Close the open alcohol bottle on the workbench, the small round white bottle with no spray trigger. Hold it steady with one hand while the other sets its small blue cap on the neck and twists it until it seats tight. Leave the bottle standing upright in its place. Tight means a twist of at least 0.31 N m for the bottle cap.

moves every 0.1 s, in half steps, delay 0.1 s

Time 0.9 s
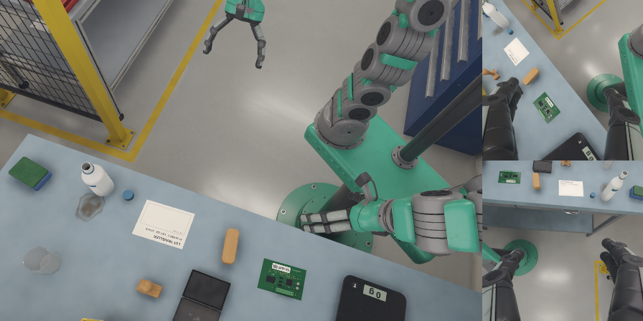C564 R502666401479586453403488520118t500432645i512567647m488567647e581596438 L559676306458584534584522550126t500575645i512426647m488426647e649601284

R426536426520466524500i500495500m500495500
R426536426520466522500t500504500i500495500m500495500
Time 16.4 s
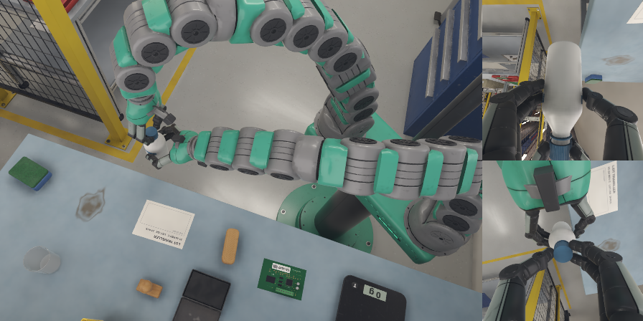C564 R453685357496600499444497417021t500480645i512517646m488518646e516610378 L454704357425558532461500408051t500535645i512467646m488468646e563643317

R500500498498592502500
R500500500498592500500
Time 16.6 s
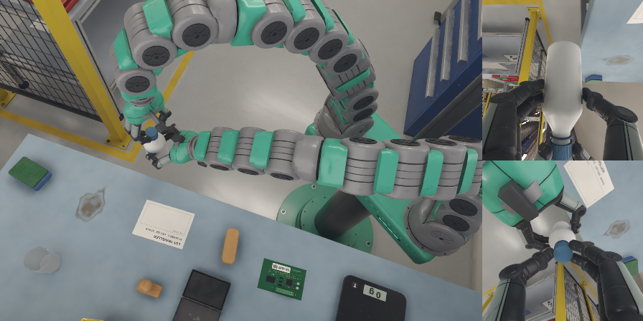C564 R453685357496600501414497449021t500480645i512517646m488518646e516610376 L454704357425558532461500408051t500535645i512467646m488468646e563643317

R498500500498590500500
R498500498498590502500
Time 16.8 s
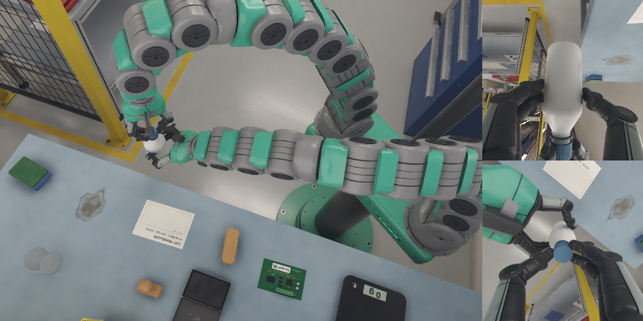C564 R453685357496600502404497472021t500480645i512517646m488518646e516610376 L454704357425558532461500408051t500535645i512467646m488468646e563643317

R500500498498592500500
R500500500498592500500
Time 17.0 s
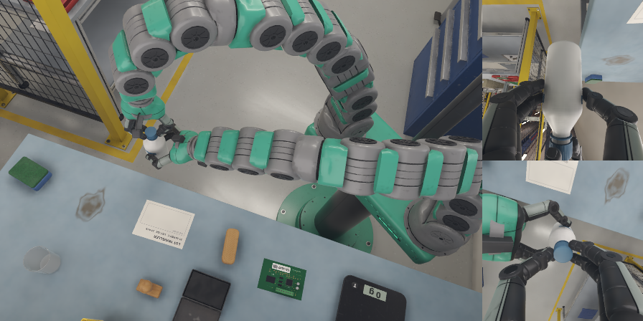C564 R453685357497600502401496515021t500480645i512517646m488518646e515611375 L454704357425558532461500408051t500535645i512467646m488468646e563643317

R498502500498590500500
R498500498498588500500
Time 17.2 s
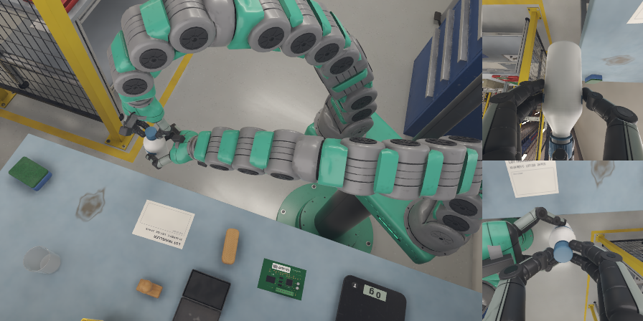C564 R453685357497600503409496540021t500480645i512517646m488518646e515611375 L454704357425558532461500408051t500535645i512467646m488468646e563643317

R498500500500576500500
R498500500500558500500
